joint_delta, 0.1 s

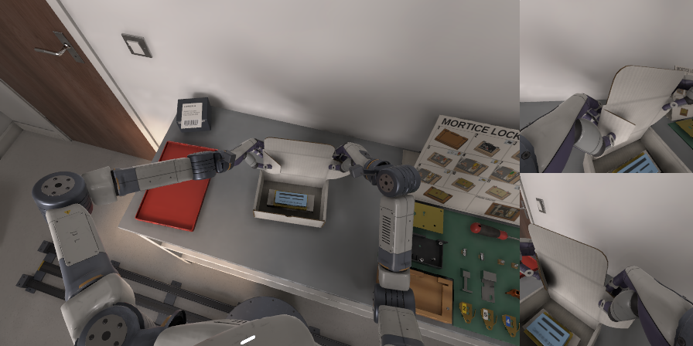R joints 27 13 -8 105 42 -82 16, 587 -107 179, 0 50 -87, 97 22 12, 0, tips 16 42 123, 21 55 126, 4 51 124, -13 49 122, -28 50 110. L joints 77 52 -102 103 38 -8 100, 577 80 156, -1 -78 -63, -99 8 -9, 22, tips 15 -30 123, 21 -66 125, 4 -69 125, -12 -67 122, -27 -69 110. Torso joints 778. Base. Camera 162 -5 946, 42 12 -90, 20 -98 -4

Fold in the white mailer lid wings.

R501500500501503499500500t503533482i497477489m500492496r500500500l500500500 L519486471480526529503478t502481494i500509497m500504499r500501500l500501500 B500500500
